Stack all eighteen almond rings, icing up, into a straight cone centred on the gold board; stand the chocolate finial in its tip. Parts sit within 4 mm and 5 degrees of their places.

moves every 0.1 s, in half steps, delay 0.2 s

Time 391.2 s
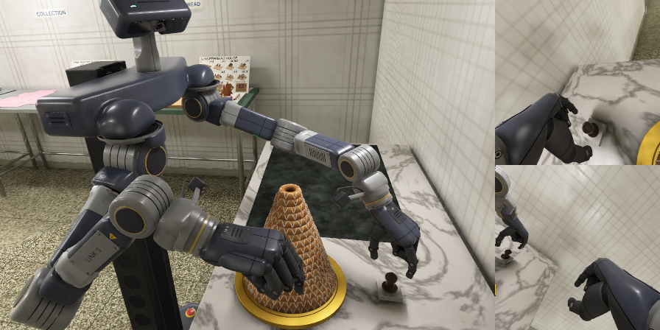C525 R505595342542590490588457481012t515528624i515567626m507543574r490540566l478539559e403612360 L571634394500600500434500575044t515494624i515413626m506457574r490460566l479461559e524591487

L498498502
hold
L498500502t500496500i500503500
L498508500t500495500
L496520499t500495500i500504500
L496526499t500496500i500504500
L496528501t500496500i500504500
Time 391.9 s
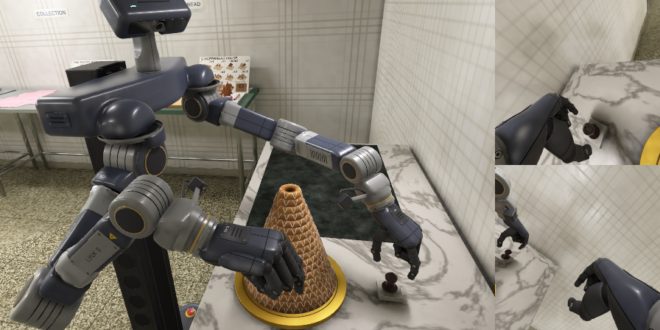C525 R505595343542590490588457481012t515528624i515567626m507543574r490540566l478539559e403612360 L572635394500600500434500575041t515492624i515414626m506457574r490460566l479461559e523591486

L498528502i500504500
L498524502t500497500i500505500
L498518502t500496500i500505500
L498514502t500496500i500506500
L498510502t500496500i500506500
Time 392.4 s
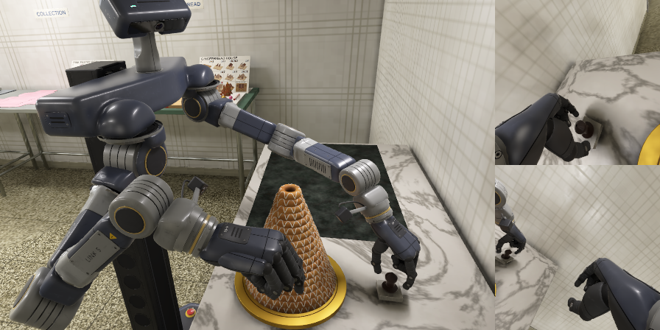C525 R505595343542590490588457481012t515528624i515567626m507543574r490540566l478539559e403612360 L571643393500600500434500575032t515486624i515421626m506457574r490460566l479461559e522594485

Lt500496500i500506500
L497500503t500496500i500507500
Lt500496500i500507499
L499498504t500496500i500507499
Lt500496500i500506500
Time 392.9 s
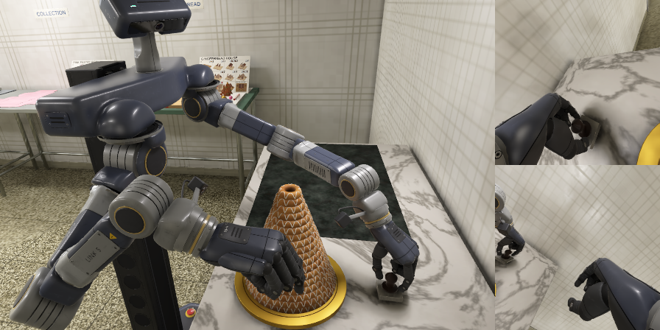C525 R505595343542590490588457481012t515528624i515567626m507543574r490540566l478539559e403612360 L571646393500600500434500575022t515480624i515429626m506457574r490460566l479461559e521595485

Lt500496500
L498498502t500496500i500504500
Lt500495500i500506500
Lt500495500
Lt500495500i501506500
